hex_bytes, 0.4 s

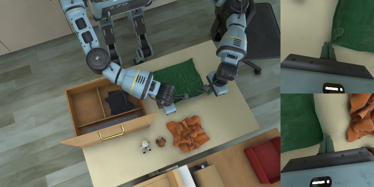R 147 1191 354, 15 99 -1, 34 -6 -94, 2. L 363 1189 436, -10 99 -10, -33 6 94, 2. Base. Camera 2017, 1 94 34, 100 -1 0

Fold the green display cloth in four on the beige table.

7FF86B82B7D78157FAFF57F579583B82A7EA807FFF800800800
